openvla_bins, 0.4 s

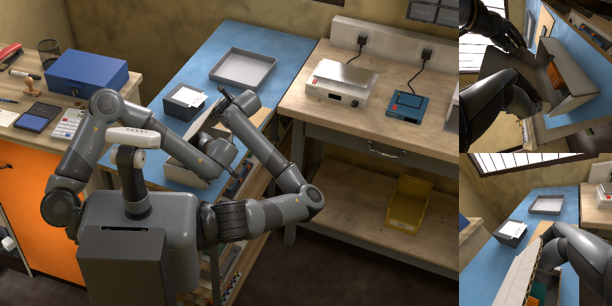R -49 -135 1955, -68 42 60, 36 -52 77, 0, tips 17 37 124, 24 50 124, 6 52 125, -13 53 121. L -122 10 1833, -70 39 60, -19 71 -68, 0, tips 17 -37 123, 24 -51 124, 6 -52 125, -13 -53 121. Base. Camera 2282, -2 -72 -69

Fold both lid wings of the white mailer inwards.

128 128 128 128 128 128 0 128 128 128 128 128 128 128 128 128 128 128 128 131 130 125 128 129 129 4 126 145 134 129 119 131 128 122 130 128 124 129 128 128 128
